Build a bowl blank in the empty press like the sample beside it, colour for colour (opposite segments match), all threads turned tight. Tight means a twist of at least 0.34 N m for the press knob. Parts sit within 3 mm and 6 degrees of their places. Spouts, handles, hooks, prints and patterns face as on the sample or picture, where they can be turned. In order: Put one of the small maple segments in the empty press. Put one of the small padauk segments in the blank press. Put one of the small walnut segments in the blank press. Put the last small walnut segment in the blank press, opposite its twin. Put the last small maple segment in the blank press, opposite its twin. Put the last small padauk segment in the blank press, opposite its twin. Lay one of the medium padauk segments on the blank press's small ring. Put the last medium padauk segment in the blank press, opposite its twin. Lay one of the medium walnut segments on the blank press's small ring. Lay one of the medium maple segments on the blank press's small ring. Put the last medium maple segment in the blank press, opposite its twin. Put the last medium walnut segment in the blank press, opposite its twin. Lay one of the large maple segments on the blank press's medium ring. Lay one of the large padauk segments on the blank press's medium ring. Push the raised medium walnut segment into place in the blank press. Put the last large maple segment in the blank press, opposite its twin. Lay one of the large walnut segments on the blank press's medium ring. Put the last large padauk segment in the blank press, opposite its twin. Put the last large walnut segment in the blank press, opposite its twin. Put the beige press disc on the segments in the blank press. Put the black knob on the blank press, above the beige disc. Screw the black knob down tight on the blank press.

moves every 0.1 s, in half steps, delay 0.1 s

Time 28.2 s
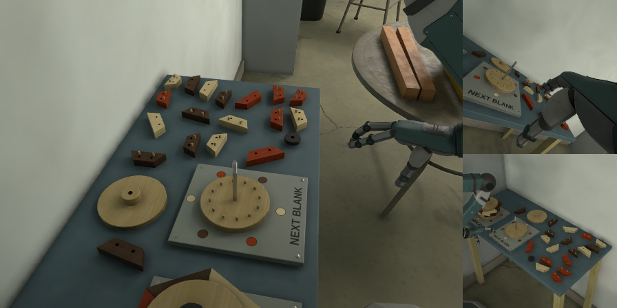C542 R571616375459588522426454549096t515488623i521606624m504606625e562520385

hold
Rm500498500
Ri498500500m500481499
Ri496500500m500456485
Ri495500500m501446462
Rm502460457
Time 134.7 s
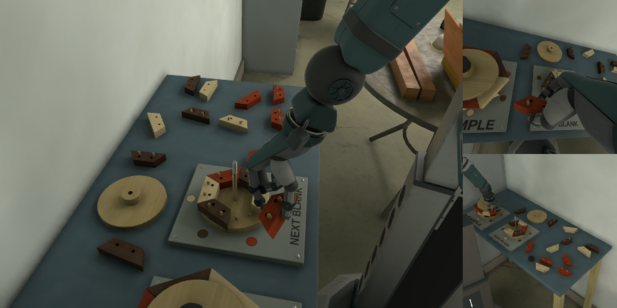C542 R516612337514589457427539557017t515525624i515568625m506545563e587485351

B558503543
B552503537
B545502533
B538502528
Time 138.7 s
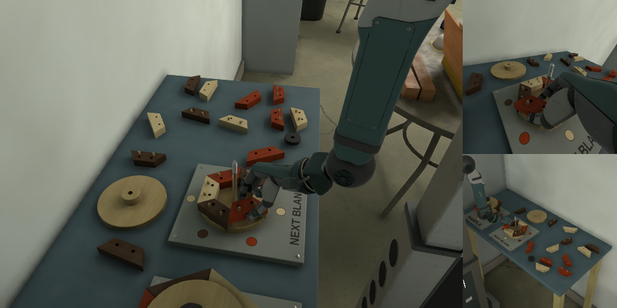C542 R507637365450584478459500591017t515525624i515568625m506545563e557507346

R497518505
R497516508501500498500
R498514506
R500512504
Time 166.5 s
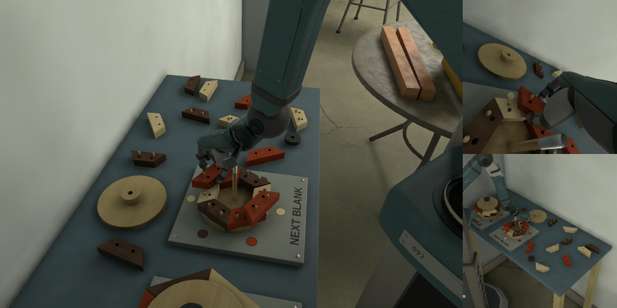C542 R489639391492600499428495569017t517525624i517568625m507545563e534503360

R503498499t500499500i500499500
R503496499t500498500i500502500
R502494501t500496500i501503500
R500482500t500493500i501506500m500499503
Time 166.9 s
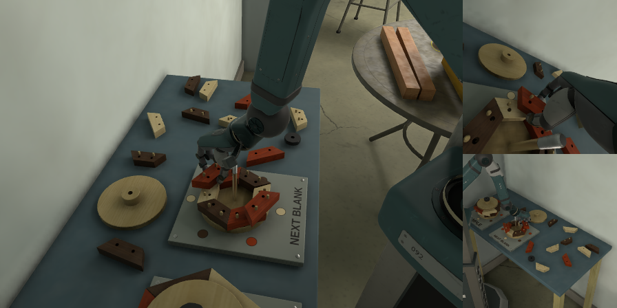C542 R489638391493600499428496569020t517523624i516571625m507545563e535503359

R496470502499502502500t499494500i499507500m500499506
R479456515493512507500i499504500m500500506
R452450534489522514500t499496500i499504500m499500506
R422462555481536523500i499503500m499500505
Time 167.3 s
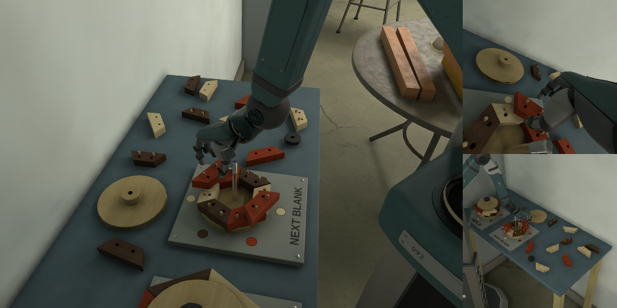C542 R488634391492600498429496570028t516517624i516577625m507544567e538499357

R402484568472546529500
R393506574470550533500m500500502
R395520576470550533500
R399534573471546534500
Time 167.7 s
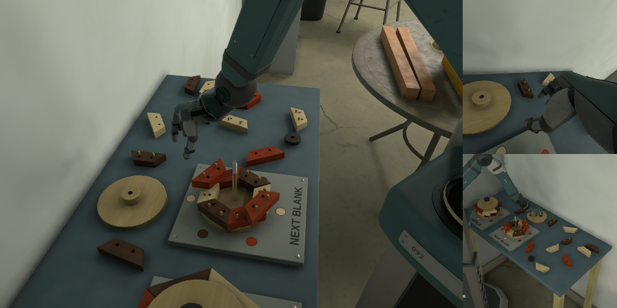C542 R471627403473595487451498587033t516514624i515580625m506544573e534504360

R408546567473542531500
R427558551479534525500
R451562535485524519500
R475550520492512512500
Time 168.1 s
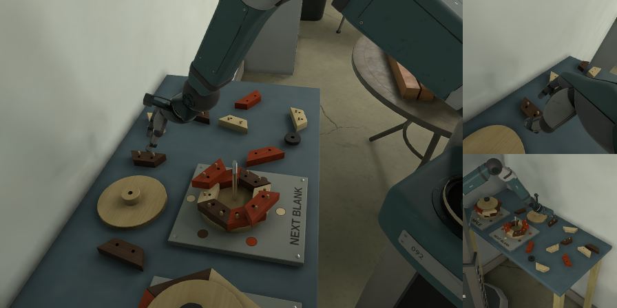C542 R448636418446582481482511598033t516514624i515580625m506544574e524521367

R494534510
R501518503
R503508499500500500500
R502500501
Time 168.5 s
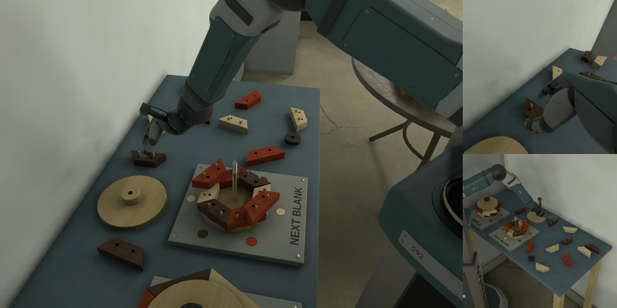C542 R444644420441579481487514598033t516514624i515580625m506544574e521529370

hold
hold
hold
R500512500
R500524500499498497500t499505500i500495500
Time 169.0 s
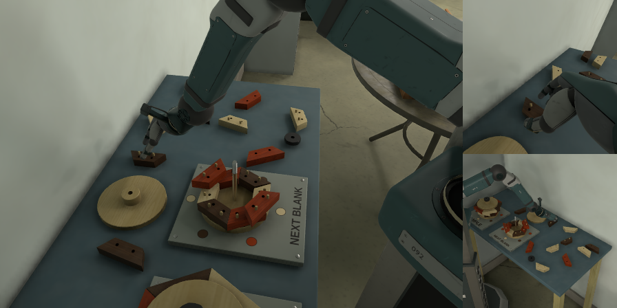C542 R444644421441579481487514598033t516514624i515580625m506544574e521529370

R499532502
R500532500501498498500t500505500i500495500
R500526500t500504500i500495500
R500520500i500495500
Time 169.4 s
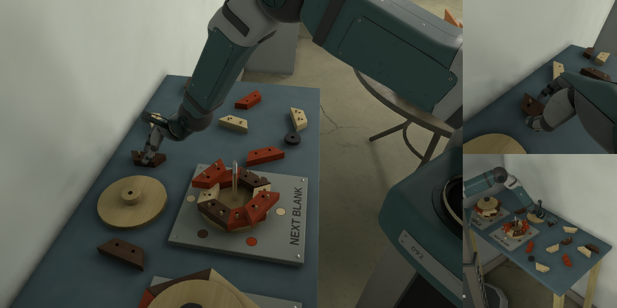C542 R444650421443580481487514598027t515518624i515576625m506544574e520534371

R500510500t500503500i500495500
Rt500503500i500495500
Rt500499500i500499500
Rt500501500i500497499m500500499
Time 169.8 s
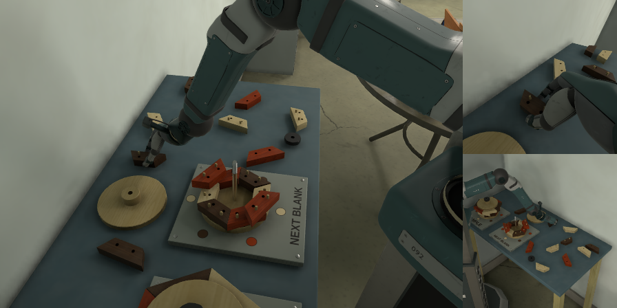C542 R444652421443580481486514598022t515521624i515571626m506544574e519536371

R498500499501494491500t500502500i500498499m500500498
R497500501502486485500t500504500i500497500m500500498
R496498502503482481500m500500498
R497498501503482481500i500497500
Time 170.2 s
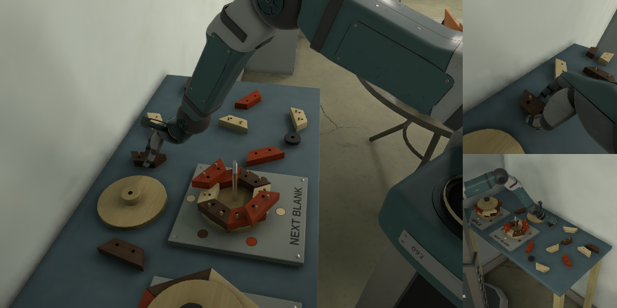C542 R444652421448583479483514598022t515520624i515571625m506544572e519535371

R497498501503488488500m500500499
R498500499
hold
hold
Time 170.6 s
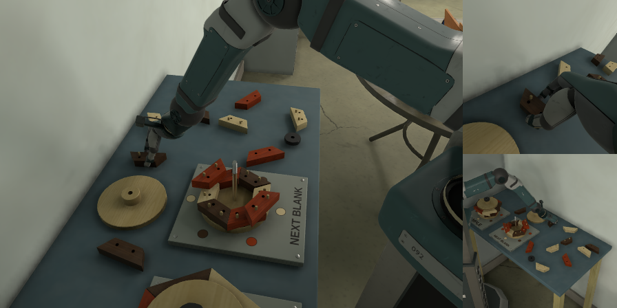C542 R444652421458588477476514596022t515520625i515570626m506544571e519535371

hold
Rt500505499i501495499
Rt500513497i501487497m500500499
Rt501522494i502479493m500500497
R498498499t502526492i503475491
